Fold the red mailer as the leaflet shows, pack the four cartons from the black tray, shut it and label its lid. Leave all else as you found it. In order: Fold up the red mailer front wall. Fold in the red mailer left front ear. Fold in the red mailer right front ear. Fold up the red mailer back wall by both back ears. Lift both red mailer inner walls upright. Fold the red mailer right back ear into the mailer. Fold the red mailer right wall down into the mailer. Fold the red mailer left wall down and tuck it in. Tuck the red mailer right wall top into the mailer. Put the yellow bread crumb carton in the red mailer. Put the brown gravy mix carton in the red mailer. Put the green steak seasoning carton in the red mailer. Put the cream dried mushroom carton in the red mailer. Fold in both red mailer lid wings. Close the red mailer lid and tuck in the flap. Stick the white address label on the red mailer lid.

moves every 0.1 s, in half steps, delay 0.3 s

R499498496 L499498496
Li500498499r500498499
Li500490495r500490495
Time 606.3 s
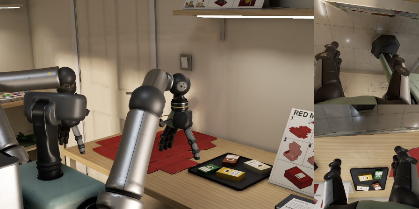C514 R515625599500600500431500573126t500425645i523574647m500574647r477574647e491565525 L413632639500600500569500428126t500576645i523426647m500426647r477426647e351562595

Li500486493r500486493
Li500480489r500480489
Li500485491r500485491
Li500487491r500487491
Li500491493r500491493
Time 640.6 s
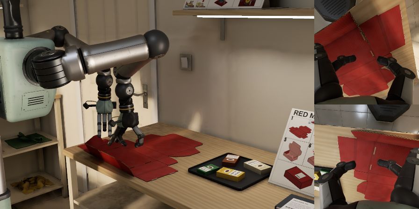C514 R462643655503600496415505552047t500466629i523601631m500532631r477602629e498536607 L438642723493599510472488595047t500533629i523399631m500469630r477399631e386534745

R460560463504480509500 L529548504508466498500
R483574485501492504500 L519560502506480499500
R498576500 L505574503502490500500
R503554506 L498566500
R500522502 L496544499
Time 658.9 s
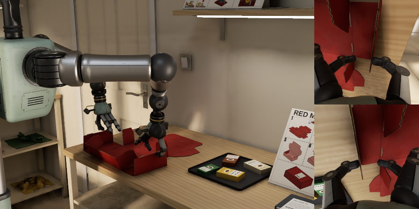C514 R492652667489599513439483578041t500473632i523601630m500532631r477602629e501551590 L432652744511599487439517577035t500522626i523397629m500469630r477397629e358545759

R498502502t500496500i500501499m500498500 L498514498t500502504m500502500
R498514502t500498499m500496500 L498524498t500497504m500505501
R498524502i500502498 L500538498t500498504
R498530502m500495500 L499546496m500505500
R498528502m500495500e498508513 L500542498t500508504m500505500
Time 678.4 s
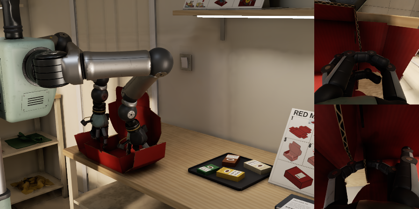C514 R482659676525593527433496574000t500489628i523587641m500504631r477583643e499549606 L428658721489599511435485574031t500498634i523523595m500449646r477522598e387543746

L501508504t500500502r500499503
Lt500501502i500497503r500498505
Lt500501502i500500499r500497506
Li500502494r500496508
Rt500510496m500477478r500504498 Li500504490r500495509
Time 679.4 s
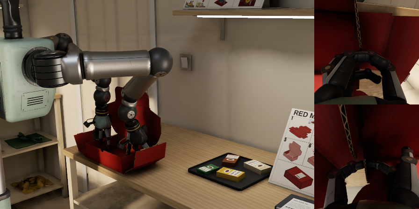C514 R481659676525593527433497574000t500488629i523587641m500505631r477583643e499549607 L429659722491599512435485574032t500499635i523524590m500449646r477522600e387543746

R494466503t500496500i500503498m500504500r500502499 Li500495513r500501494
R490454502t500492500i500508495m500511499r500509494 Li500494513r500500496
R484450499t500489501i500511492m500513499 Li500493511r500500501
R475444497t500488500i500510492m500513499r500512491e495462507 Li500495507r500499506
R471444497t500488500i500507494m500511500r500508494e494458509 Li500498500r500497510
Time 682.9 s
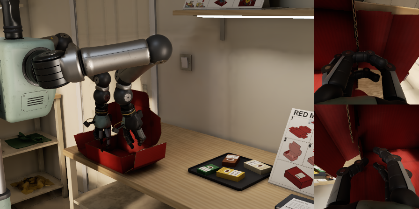C514 R477641673514596523433492573034t500496642i523518651m500548646r477518650e500537599 L430658723491599512434486574032t500499635i523520594m500449646r477520601e387543746

R553480427520494549500i500483491r500483491 L497504496
R560498423531496545500i500485491r500484490e472540367
R564514422539498541500i500489492r500488491e468544388
R560526429543500541500i500492493r500492492e475544421
R547542446542500539500i500495494r500495494 L496504499
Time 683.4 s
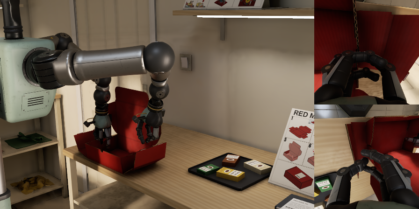C514 R489634654469589534440454566037t500496642i523492640m500551647r477491638e497542560 L430658722491599512434485574032t500499635i523520594m500449646r477519603e387543746

R532558465542500537500i500496494r500497494 Lr500503493
R517568480537500534500i500497494r500497494 L496504501r500505489
R501572494532500528500i500497494r500498494 L496502501
R487568507524500520500i500498494r500498494 Li500500499
R482558510515502513500i500498494r500498494 Lr500501499
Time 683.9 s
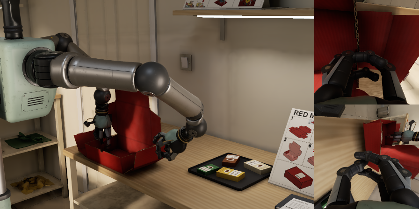C514 R501648641441550563467413537037t500496642i523482628m500551647r477481626e494556552 L430658722490599512435485574032t500499635i523520594m500449646r477522595e387543746

R487528509i500498494r500498494 Li500500498
R493506503i500498494r500498494
Ri500498494r500499494
Ri500499494r500499494
Ri500499494r500499494
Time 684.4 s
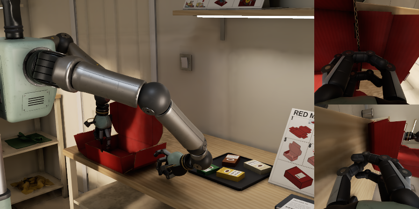C514 R499657643438538568474408529037t500496642i523479619m500551647r477478617e494569557 L430658722490599512435485574032t500499635i523520592m500449646r477524592e387543746

Ri500499494r500500494
R498498502i500500494r500500494
Ri500500494r500500494
Rt500503497i500500494r500500494
Rt500503497i500500494r500501494
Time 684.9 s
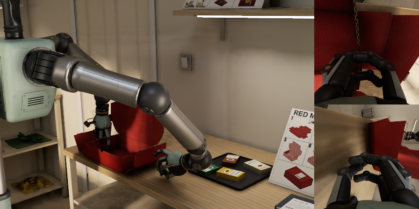C514 R499657643438539568474408529036t500497641i523477609m500551647r477477607e494569557 L430658722490599512435485574032t500499635i523520592m500449646r477524592e387543746

Rt500502497i500500494r500501494
Rt500502497i500501494r500501495
Rt500502497i500501495
Rt500502497
Rt500502497
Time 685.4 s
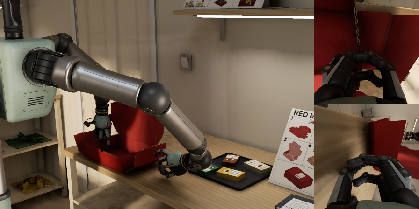C514 R499657643438539568474408529033t500499638i523478601m500551647r477478599e494569557 L430658722490599512435485574032t500499635i523520592m500449646r477524592e387543746

hold
hold
hold
hold
Rt500499501
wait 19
R476494523502500502500
R456492545
R449492555504500501500 L496500501
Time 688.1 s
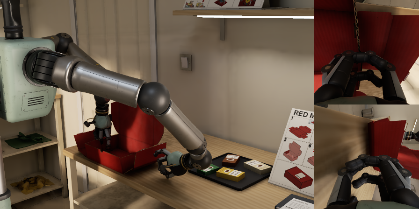C514 R498657644438539568475408529031t500501635i523478598m500551647r477478598e494569557 L430658722490599512435485574032t500499635i523520592m500449646r477524592e387543746

R451490554505500503500
R451492552503500504500m500501499
R451492552
R458492545495500495500e508494519
R466492535488500488500m500498500
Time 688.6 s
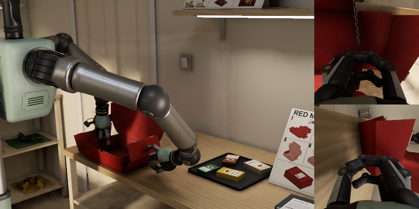C514 R486655658436535569477406526033t500501635i523478598m500552646r477478598e494572559 L430658722490599512435485574032t500499635i523520592m500449646r477524592e387543746

R478494523480500481500m500496501
R486496513475500478500m500495502
R489498508473500477500m500493502
R491500506473500477500m500492502
R493500505473500477500m500492501
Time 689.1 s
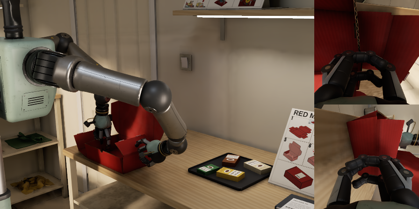C514 R479655665443553562464415540033t500501635i523478598m500552647r477478598e496566562 L430658722490599512435484574032t500499635i523520592m500449646r477524592e387543746

R491500506473500475500
R493502505473498475500m500496500
R494502503473498475500m500498499e513470544
R494502503471500475500m500500499
R494502503471500475500m500501499
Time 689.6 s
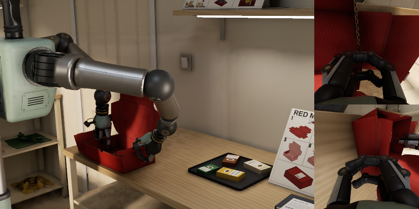C514 R478655666456575548449434556029t500501635i523478598m500549647r477478598e499559567 L430658722490599512435484574032t500499635i523520592m500449646r477524592e387543746

R496502501473500477500m500501499
R496500501473500477500m500499500
R496500501473500475500m500497501
R496498501473500477500m500494503
R498500500483500485500m500491504
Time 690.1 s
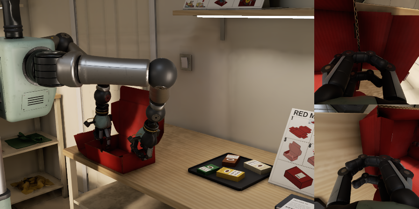C514 R478655666477594525437466569034t500501635i523478598m500554645r477478598e501553580 L430658722490599512435484574032t500499635i523520592m500449646r477524592e387543746

Rm500490504
Rt500501499m500489502
Rm500491500
Rt500501500m500496498
Rt500500501m500503497
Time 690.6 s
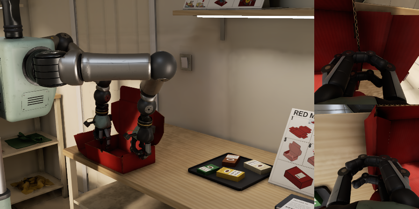C514 R478655666486598516434479572030t500501635i523478598m500549649r477478598e501550590 L430658722490599512435485574032t500499635i523520592m500449646r477524592e387543746

Rt500500499m500506496
Rt500500497i500500499m500506496
Rt500500498m500495498
Rt500500501m500482501
Rt500500501
